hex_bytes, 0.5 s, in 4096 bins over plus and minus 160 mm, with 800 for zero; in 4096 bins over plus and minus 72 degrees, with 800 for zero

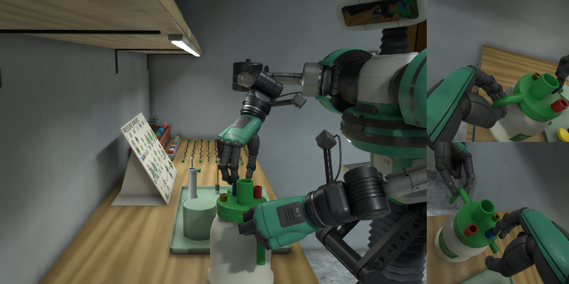R 64 247 826, 0 100 1, -68 0 -74, 40, tips 15 19 124, 24 74 125, 6 74 125, -10 41 66, -22 39 60. L 90 295 674, -15 59 79, 97 -7 24, 11, tips 14 -35 124, 23 -61 125, 7 -61 125, -11 -43 56, -22 -42 51. Base. Camera 474, 0 20 98, 100 -1 0

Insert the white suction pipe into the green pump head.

8037F8731800800800903800800800800800800800800800800800800800800800800800800800800800FFF800800800800800800800800800800800800800800800800800800
